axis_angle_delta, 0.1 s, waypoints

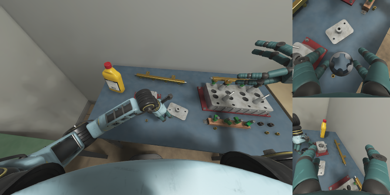R 383 -371 440, 70 63 -34, 71 -58 40, 112, tips 19 -66 131, 19 66 131, -19 66 131, -19 -66 131. L 364 -120 145, 19 -48 -86, -93 -37 0, 81, tips 19 49 131, 19 -48 131, -19 -37 131, -19 37 131. Base. Head -3 56. Camera 123 -7 648, 56 -3 -83, -5 -100 0

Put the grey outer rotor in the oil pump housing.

right position: 0.0 0.0 0.0; rotation: -0.97 -0.20 0.15 0.1
left position: 5.7 2.4 0.5; rotation: -0.12 -0.25 0.96 1.3; gripper: 8.0; thumb: 0.0 0.0 0.0; index: 0.0 0.0 0.0; middle: 0.0 1.4 -0.2; ring: 0.0 -1.5 -0.2
base: 0.0 0.0 0.0
head: 0.8 -0.2
